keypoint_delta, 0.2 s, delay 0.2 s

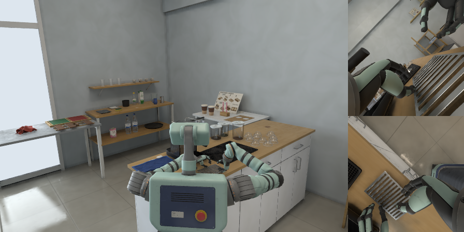R 279 712 1459, -52 40 75, 23 92 -33, 25, tips 13 21 104, 20 58 105, 5 58 105. L 218 753 1569, 54 79 30, -68 62 -39, 23, tips 13 -23 103, 20 -59 105, 6 -59 106. Base. Camera 784, -1 24 97, 100 3 0

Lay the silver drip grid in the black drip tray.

R500501501500496502502504498t500500500i500500500m500500500 L500506502496505497504498501t499507502i500500500 B500500500
